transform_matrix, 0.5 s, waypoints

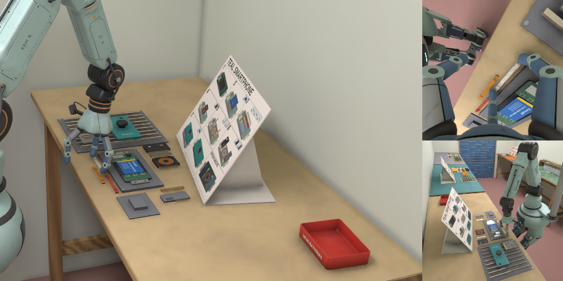R 268 176 23, -20 0 -98, 98 1 -20, 99, tips 0 -56 147, 50 29 147, -50 29 147. Base. Camera -189 -1517 907, 40 82 -42, 91 -41 7
matrix: -0.006 0.980 -0.198 0.268 1.000 0.006 -0.003 0.176 -0.002 -0.198 -0.980 0.023; gripper: 0.099; thumb: 0.000 -0.056 0.147; index: 0.050 0.029 0.147; middle: -0.050 0.029 0.147
base: 0.000 0.000 0.000

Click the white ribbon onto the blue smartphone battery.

matrix: -0.007 0.980 -0.198 0.270 1.000 0.006 -0.003 0.175 -0.001 -0.198 -0.980 0.023; gripper: 0.081; thumb: 0.000 -0.055 0.147; index: 0.043 0.024 0.147; middle: -0.043 0.024 0.147
base: -0.001 0.000 0.000
